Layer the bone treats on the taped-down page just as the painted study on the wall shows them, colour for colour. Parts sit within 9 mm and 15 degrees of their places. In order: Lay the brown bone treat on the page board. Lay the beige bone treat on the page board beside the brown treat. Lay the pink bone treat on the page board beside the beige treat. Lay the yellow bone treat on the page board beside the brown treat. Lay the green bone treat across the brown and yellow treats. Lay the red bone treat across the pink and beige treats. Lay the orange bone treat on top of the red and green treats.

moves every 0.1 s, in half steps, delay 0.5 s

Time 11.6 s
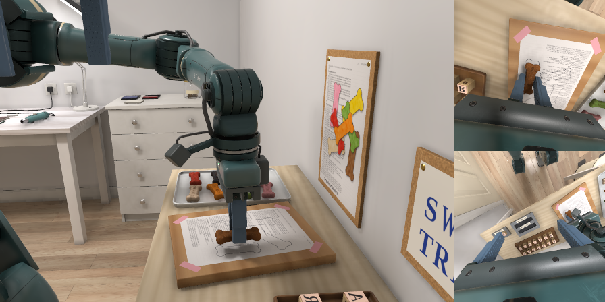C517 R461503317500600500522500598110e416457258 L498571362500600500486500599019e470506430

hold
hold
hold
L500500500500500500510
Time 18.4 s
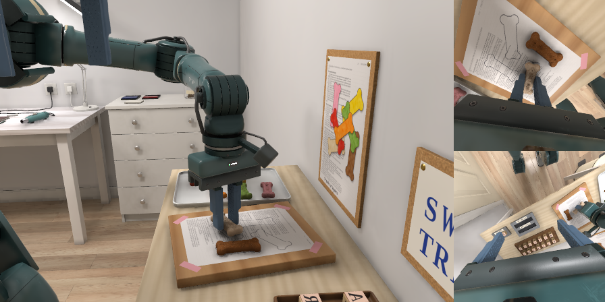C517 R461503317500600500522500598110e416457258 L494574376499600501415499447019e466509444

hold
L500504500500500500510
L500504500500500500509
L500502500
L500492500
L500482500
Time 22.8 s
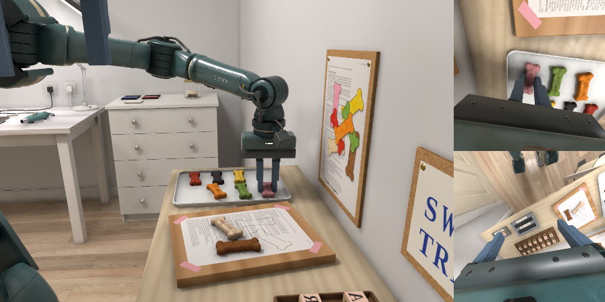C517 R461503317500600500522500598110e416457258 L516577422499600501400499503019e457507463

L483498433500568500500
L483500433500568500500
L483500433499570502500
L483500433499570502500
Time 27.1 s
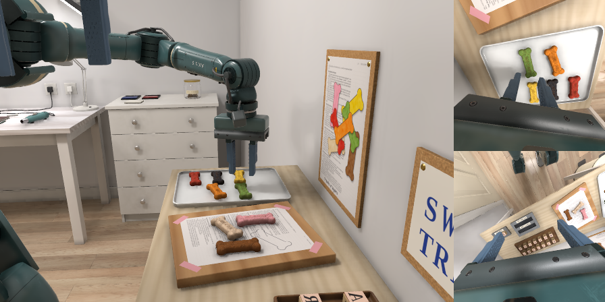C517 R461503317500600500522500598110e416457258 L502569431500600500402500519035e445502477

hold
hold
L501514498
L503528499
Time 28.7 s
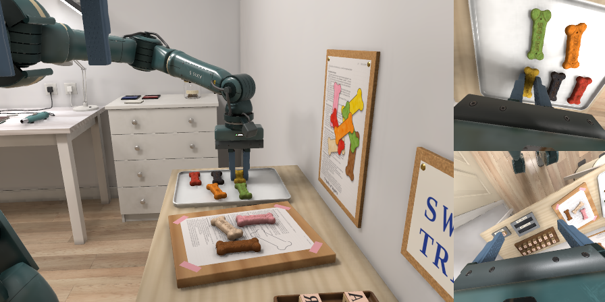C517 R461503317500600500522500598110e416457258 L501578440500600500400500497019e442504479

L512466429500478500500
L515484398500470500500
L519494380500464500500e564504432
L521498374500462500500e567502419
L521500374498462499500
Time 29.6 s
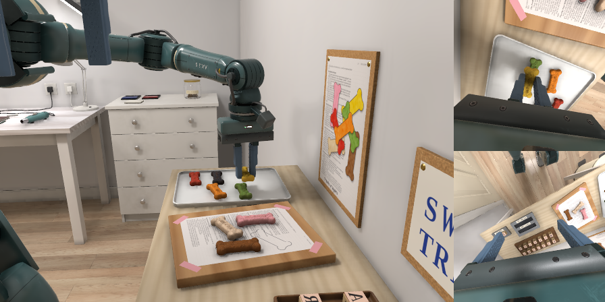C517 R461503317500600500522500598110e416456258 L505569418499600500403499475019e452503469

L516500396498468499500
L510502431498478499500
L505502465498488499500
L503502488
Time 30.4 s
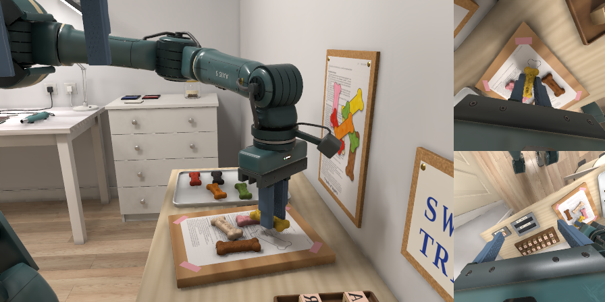C517 R461503317500600500522500598110e416457258 L513570368500600500429500430019e470507428

L500508500
L500518500
L500524500
L502524501
L500518500
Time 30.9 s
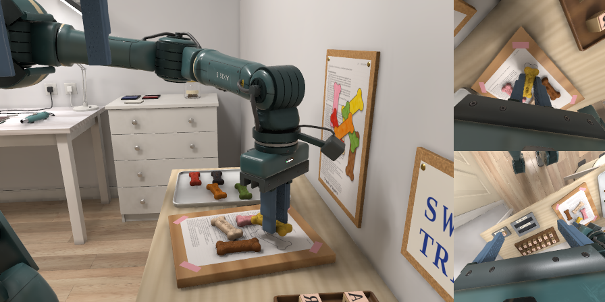C517 R461503317500600500522500598110e416457258 L513570367500600499430499429019e470507428

L500510500
hold
hold
L500500500500500500510
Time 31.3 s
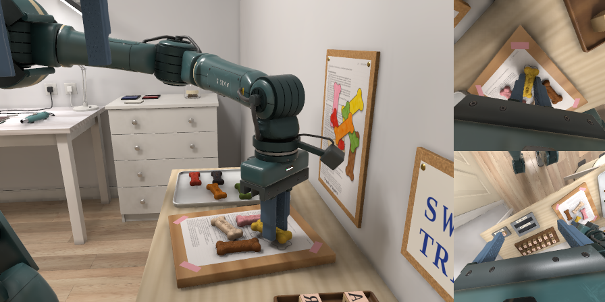C517 R461503317500600500522500598110e416457258 L514574368500600499430499429019e470509427

L500498500500500500509
L500490500
L499482502
L497474508500502500500
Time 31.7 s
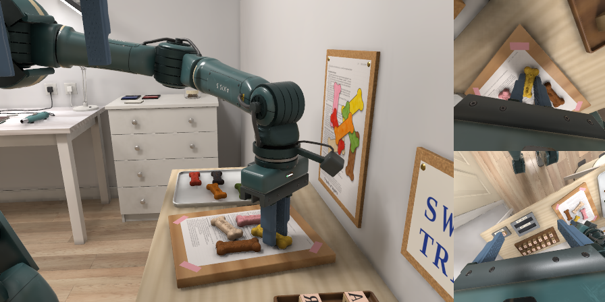C517 R461503317500600500522500598110e416457258 L514575368500600499430499429019e470509427

L497470519502508501500
L491480551502518501500
L484492582500528500507
L478500609500536500500
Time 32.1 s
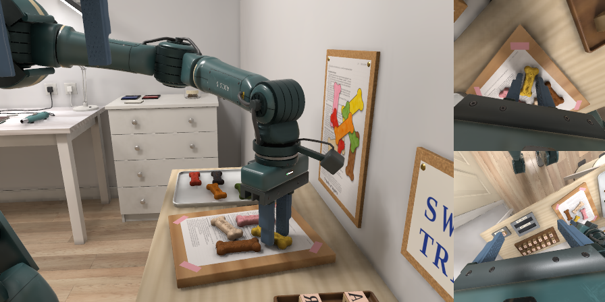C517 R461503317500600500522500598110e416457258 L514574368500600499430499429028e470509427

L476502620499540502500
L476502624501542503500
L477500623502542501500
L480502615502538501500
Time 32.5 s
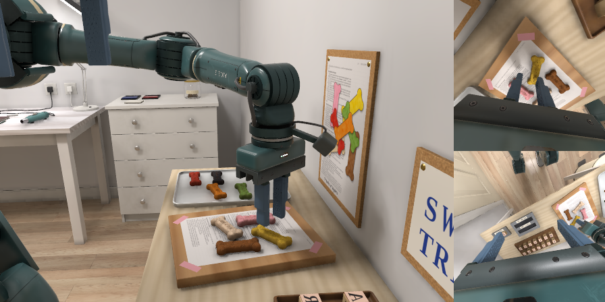C517 R461503317500600500522500598110e416457258 L512569375500600500423500436028e469506433

L481502601502534501500
L486502567500524500500
L492502535500512500500
L499502513502506501500
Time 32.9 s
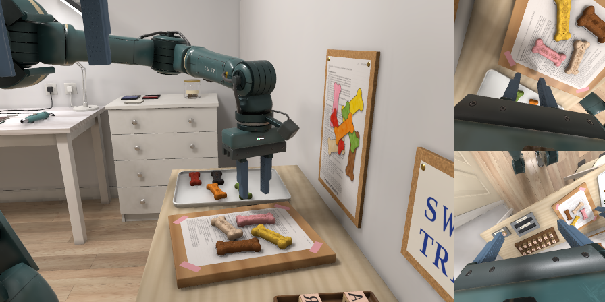C517 R461503317500600500522500598110e416457258 L506569405500600500406500466035e458505461

hold
hold
hold
L500514500
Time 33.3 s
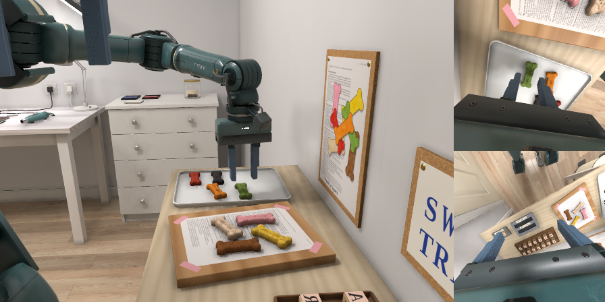C517 R461503317500600500522500598110e416457258 L503569420500600499401500483035e451504471

L499530502499498502500
L499536502e503504495
L500534500
L501522498
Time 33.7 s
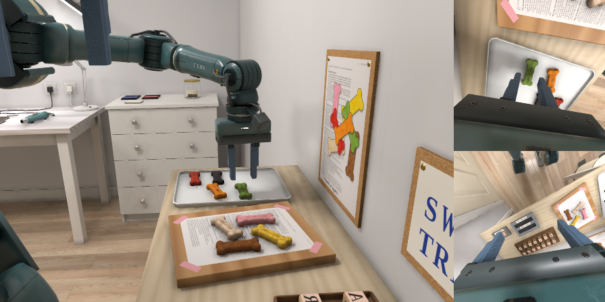C517 R461503317500600500522500598110e416457258 L503570421499600500401500485035e450504472

L498512499500500500480
L500504500
hold
hold
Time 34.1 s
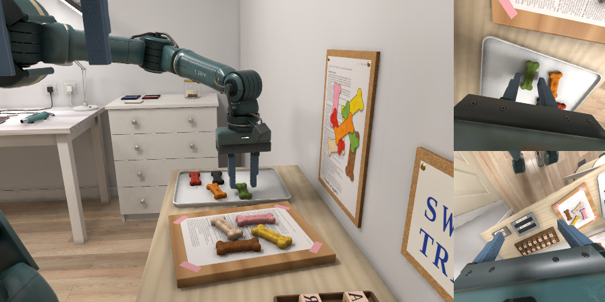C517 R461503317500600500522500598110e416457258 L503575421499600500401499484035e450505471

L500492500
L501478498500502500495
L502458482500506500500
L502444463500514500500
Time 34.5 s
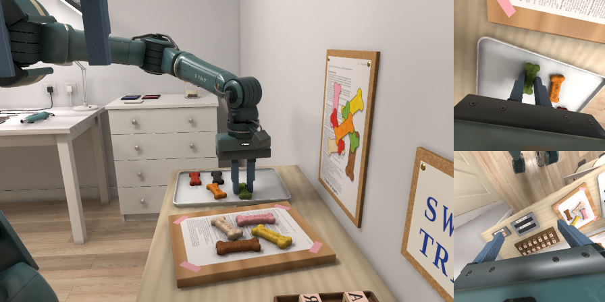C517 R461503317500600500522500598110e416456258 L502578421499600500401499484020e451506470

L502454433500526500500
L505474406500536500500
L507490391500542500500
L508496387500542500500
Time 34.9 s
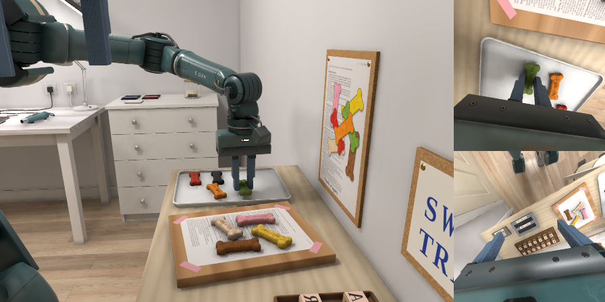C517 R461503317500600500522500598110e416456258 L503573419499600500401499486019e451504470

L506500386500542500500
L505500387500544500500
L505500394500540500500
L504500408498534499500
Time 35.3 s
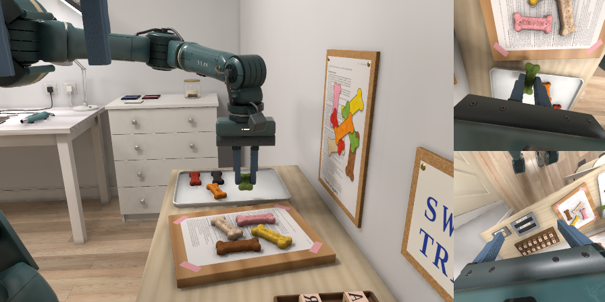C517 R461503317500600500522500598110e416456258 L504567401499600500401499511019e460503459

L503500438498524499500
L503498469499514497500
L500498488
L499500497
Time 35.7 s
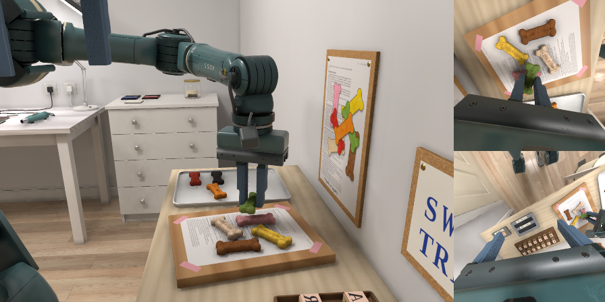C517 R461503317500600500522500598110e416456258 L505566379498600500408498538019e467504444

hold
hold
L500510500
L500520500
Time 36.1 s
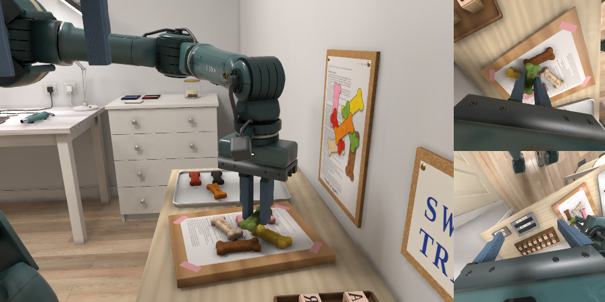C517 R461503317500600500522500598110e416456258 L506566368499600500415499553019e470505432

L500526500502500501500
L500526500
L500518500
L500510500
hold
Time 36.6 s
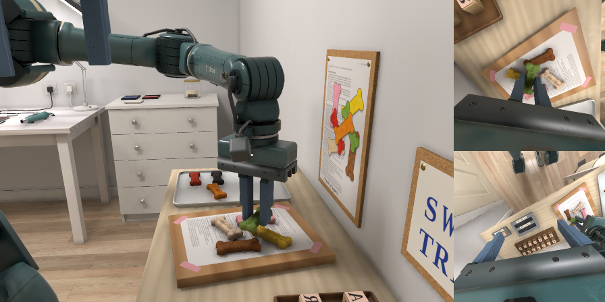C517 R461503317500600500522500598110e416456258 L506568367499600500415499552019e470506431

hold
hold
L500502500500500500510
L500500500500500500509
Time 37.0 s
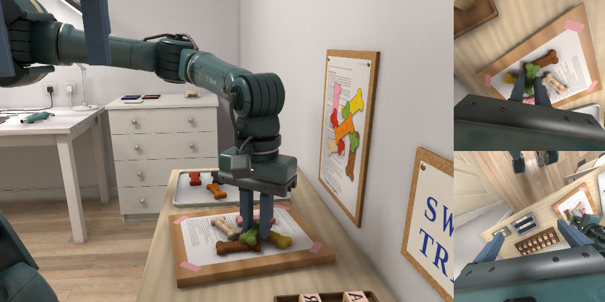C517 R461503317500600500522500598110e416456258 L506572367499600501415498552019e469507431

L500494500
L499484502500498500500
L497474508
L494468517500496500500
L481478545500486500500
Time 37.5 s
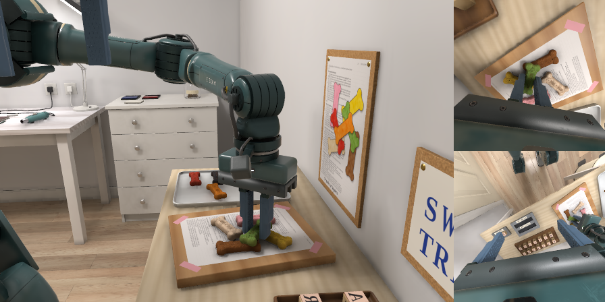C517 R461503317500600500522500598110e416456258 L506572367499600500415499553023e469507431

L466492576500478500507e480486584
L457500598500474500500
L453500608500472500500
L453502612500470500500
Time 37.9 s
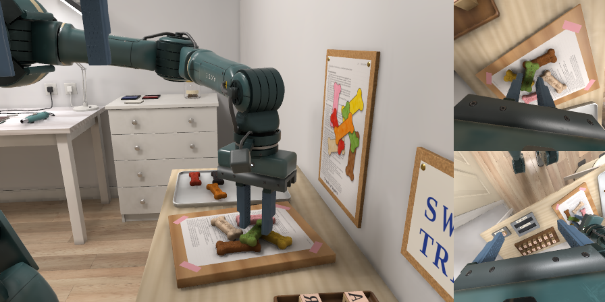C517 R461503317500600500522500598110e416456258 L506569368499600500414499552028e469506432

L453502612499468502500
L452502614501468503500
L452500614502468501500
L452502614500470500500
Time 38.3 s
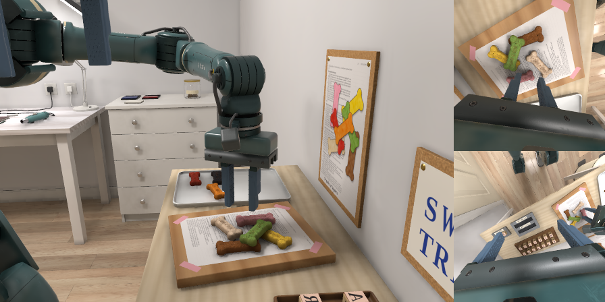C517 R461503317499600500522500598110e416457258 L499566383499600500408499539035e465503448

L452504609500470500500
L457510603502472501500
L461516591502476501500
L473514561499484502500
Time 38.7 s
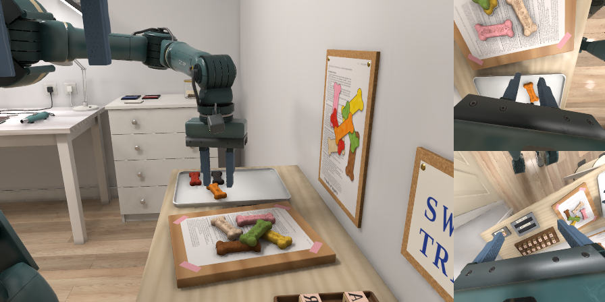C517 R461503317500600500522500598110e416457258 L487567410499600500401499514035e447502475

L485510531499490502500
L494504513
hold
hold
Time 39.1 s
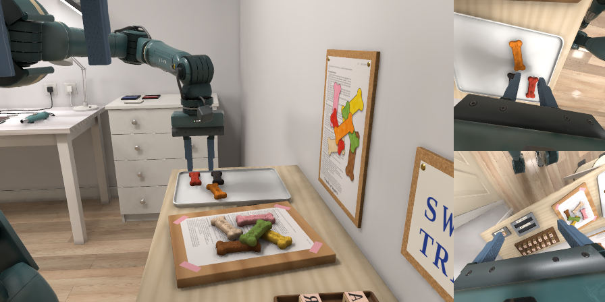C517 R461503317500600500522500598110e416457258 L478567431500600500400500494035e431500487

hold
L503516499
L503530499501502498500
L502536501
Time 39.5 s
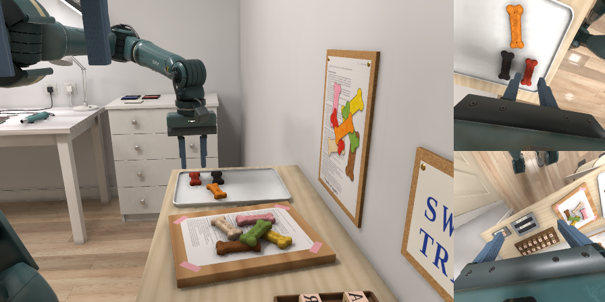C517 R461503317500600500522500598110e416456258 L474570440499600500401499485035e423498491

L500532500500500500500
L500522500
L501510498500500500480
L500504500
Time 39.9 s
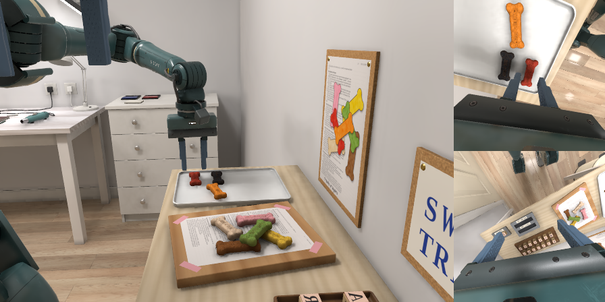C517 R461503317500600500522500598110e416456258 L474572440499600500401499485035e423499491

L500502500
L500502500
hold
hold
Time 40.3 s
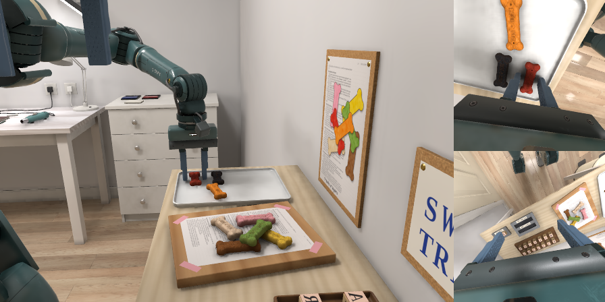C517 R461503317500600500522500598110e416456258 L474578440499600500401499486034e425500490

L500502500500500500495
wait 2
L500492500
L501480498
L507458485500504500500
L514444466500512500500
L524454435500520500500e556498471
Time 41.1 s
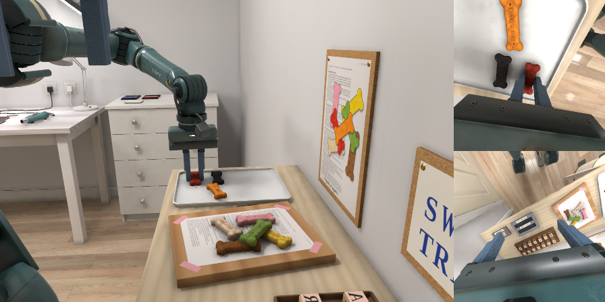C517 R461503317500600500522500598110e416456258 L474578440499600500401499486019e425500490

L536474409500528500500
L542490396500532500500
L542498392500534500500
L542500389500536500500
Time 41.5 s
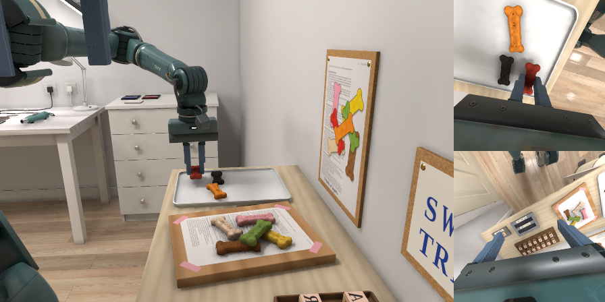C517 R461503317500600500522500598110e416456258 L476570436499600500401499490019e426499489

L540500391500534500500
L542500392499534497500
L542500392499534497500
L538500399500532500500
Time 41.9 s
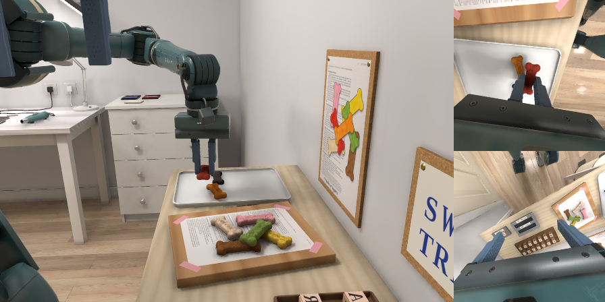C517 R461503317500600500522500598110e416457258 L483567418499600500400499510019e440500481

L535500411500528500500
L523500441498520499500
L512500470498510499500
L505500489
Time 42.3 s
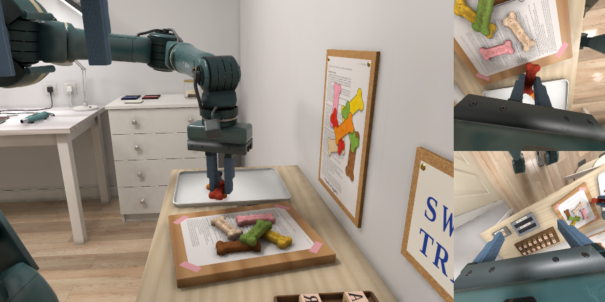C517 R461503317500600500522500598110e416457258 L494567391499600501408499538019e461504457

hold
hold
hold
hold
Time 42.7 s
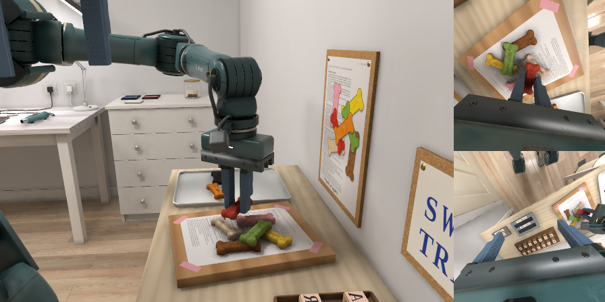C517 R461503317500600500522500598110e416457258 L499567378499600501415499552019e467505443

hold
hold
L499500502
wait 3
L500510500
L500520500
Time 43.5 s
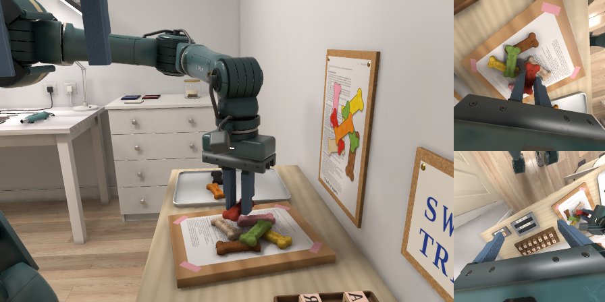C517 R461503317500600500522500598110e416457258 L499567377499600500415499552019e467505443

L500526500
L500524500
L500516500
L500510500
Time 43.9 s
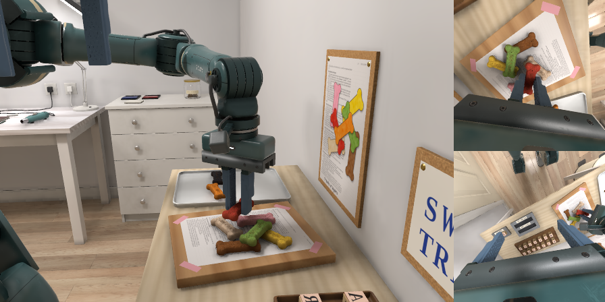C517 R461503317500600500522500598110e416457258 L499567377499600500415499552019e467505443

hold
hold
hold
L500504500500500500510
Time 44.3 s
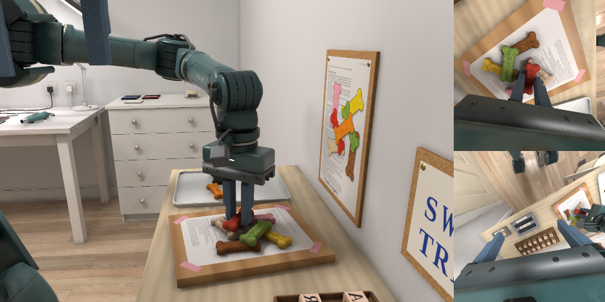C517 R461503317500600500522500598110e416457258 L499572377499600500415499552019e467507443

L500502500500500500509
L500494500e501488503
L499484502
L497474508501498498500
L497468517500490500500
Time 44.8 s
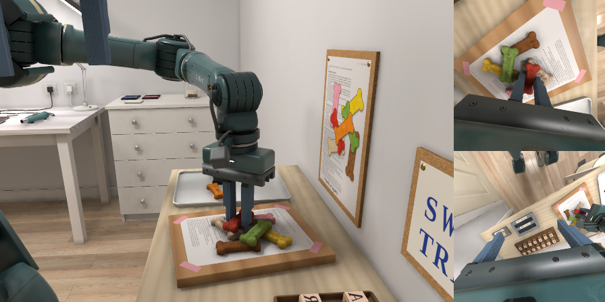C517 R461503317500600500522500598110e416457258 L499572377499600500415499552019e467507443

L491478541500474500500
L483492568500458500507
L478500590500448500500
L476500598500442500500
